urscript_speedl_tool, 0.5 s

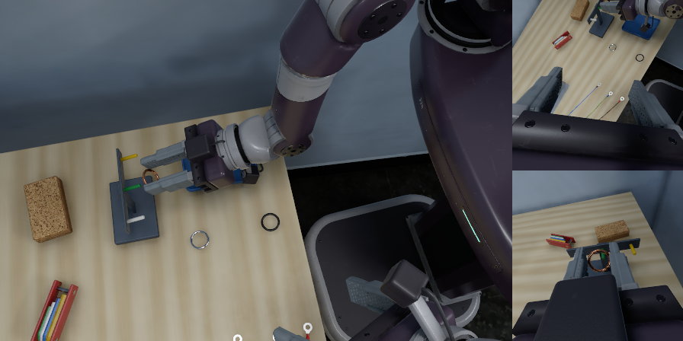R -168 721 275, -93 31 -20, -21 0 98, 34. L 65 527 45, -58 73 35, 77 36 53, 94. Camera 887, -1 93 36, 100 1 0

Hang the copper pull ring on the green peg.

speedl(in_tool([-0.035, 0.007, 0.063, -0.03, 0.00, 0.01]), a=5) # right
rq_move(190) # right
speedl(in_tool([0.000, -0.001, 0.000, 0.00, 0.00, 0.00]), a=5) # left
rq_move(0) # left
